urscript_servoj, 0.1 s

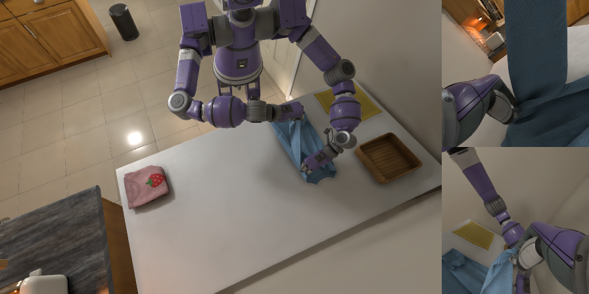R joints 89 22 -74 97 105 -45 -34, 414 153 1092, -4 43 -90, -8 90 43, 0, tips 18 41 123, 16 57 125, 6 45 63, -11 43 56. L joints 68 43 -65 61 -66 53 103, 546 207 852, 6 -16 -99, -35 92 -17, 0, tips 16 -40 123, 17 -55 124, 7 -45 63, -10 -43 56. Torso joints 493. Base. Camera 888 -149 1833, -47 -2 -88, 13 99 -9
servoj([1.5613, 0.3828, -1.2910, 1.6959, 1.8304, -0.7824, -0.5984]) # right
rq_move(255) # right
set_thumb([0.018, 0.041, 0.123]) # right
set_index([0.016, 0.057, 0.125]) # right
set_middle([0.006, 0.045, 0.063]) # right
set_ring([-0.011, 0.043, 0.056]) # right
servoj([1.1938, 0.7428, -1.1300, 1.0584, -1.1438, 0.9250, 1.8014]) # left
rq_move(255) # left
set_thumb([0.016, -0.040, 0.123]) # left
set_index([0.017, -0.055, 0.124]) # left
set_middle([0.007, -0.045, 0.063]) # left
set_ring([-0.010, -0.043, 0.056]) # left
set_torso([0.493])
set_base([0.000, 0.000, 0.0000])

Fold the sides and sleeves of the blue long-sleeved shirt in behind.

servoj([1.5701, 0.3734, -1.2876, 1.6918, 1.8326, -0.7885, -0.5921]) # right
set_thumb([0.020, 0.072, 0.106]) # right
set_index([0.022, 0.025, 0.106]) # right
servoj([1.1880, 0.7465, -1.1235, 1.0572, -1.1364, 0.9252, 1.7893]) # left
set_thumb([0.020, -0.072, 0.106]) # left
set_index([0.022, -0.024, 0.106]) # left
